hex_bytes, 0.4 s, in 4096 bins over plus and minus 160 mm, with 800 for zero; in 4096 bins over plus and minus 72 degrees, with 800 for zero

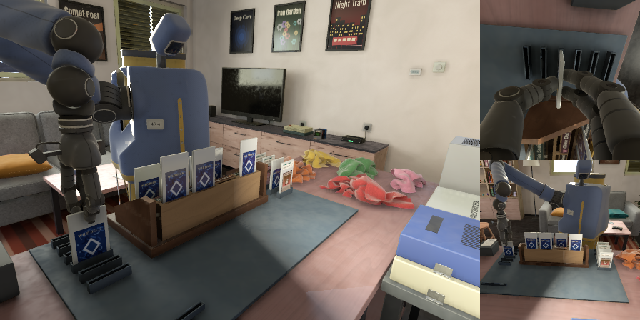R -319 296 562, 0 100 0, -75 0 66, 1, tips 0 -12 176, 15 12 177, -15 11 178. Base. Camera 436, 1 28 96, 100 -4 0

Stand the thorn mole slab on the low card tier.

7F08084F4800800800FFF8008008008007F4803800800800800800800
